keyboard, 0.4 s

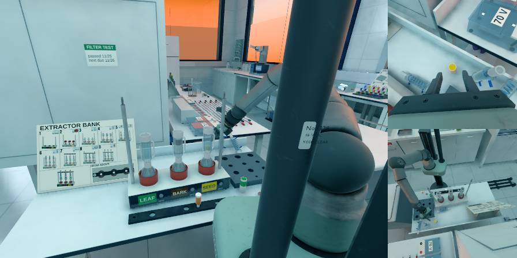R 119 435 981, -47 81 36, 61 0 79, 49. Base. Camera 569, 0 36 93, 100 -1 0

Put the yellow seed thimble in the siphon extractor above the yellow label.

> a3 f6 w3
